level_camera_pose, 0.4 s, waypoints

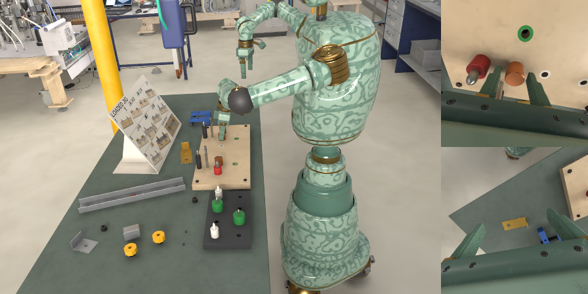R 78 615 1742, -1 100 0, -32 0 -95, 110. L -57 784 1449, -20 98 1, -7 0 -100, 45. Base. Camera 1693, -4 50 86, 100 8 0
R519654686499600500468500405110 L486696612480598501493500400045 B500500500

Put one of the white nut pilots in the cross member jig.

R519654685 L486690611480598501494500400045
